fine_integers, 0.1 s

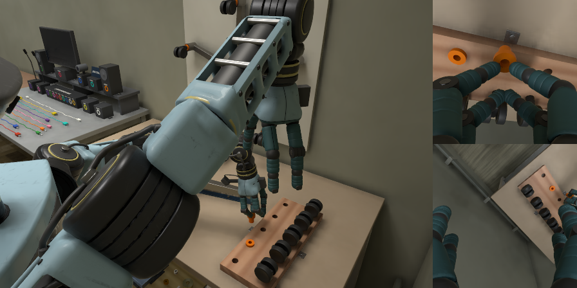R 475 35 459, 0 0 -100, 0 100 0, 112, tips 19 -66 131, 19 66 131, -19 66 131, -19 -66 131. L 569 324 92, 21 -14 -97, 59 81 1, 8, tips 18 12 130, 19 -12 130, -19 -5 130, -19 5 130. Base. Camera 304 -368 715, 18 87 -46, 98 -20 -1
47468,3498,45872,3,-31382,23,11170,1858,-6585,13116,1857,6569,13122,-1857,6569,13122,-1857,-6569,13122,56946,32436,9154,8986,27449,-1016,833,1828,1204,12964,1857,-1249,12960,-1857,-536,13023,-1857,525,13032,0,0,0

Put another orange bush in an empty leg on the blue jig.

47404,3545,45902,3,-31396,29,11170,1858,-6583,13116,1857,6567,13123,-1857,6567,13123,-1857,-6567,13123,51223,35743,10135,10408,27115,-1251,0,1828,-246,12264,1857,1001,11809,-1857,1914,11473,-1857,-1925,11482,14,18,-1
